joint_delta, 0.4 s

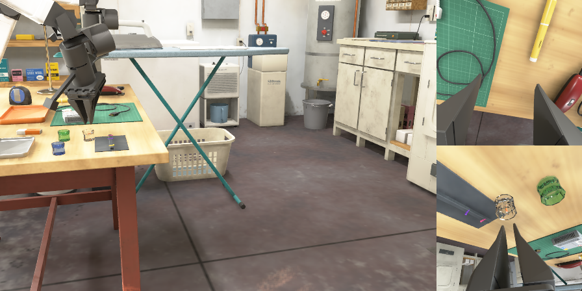R joints 9 2 118 41 70 -46, 372 -224 54, 24 39 -89, -85 53 0, 13. L joints 1 26 72 83 92 0, 398 298 128, -1 4 -100, 2 100 4, 75. Camera 298 -1341 296, 35 90 -28, 93 -36 1

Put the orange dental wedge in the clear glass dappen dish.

R563565289724611531540
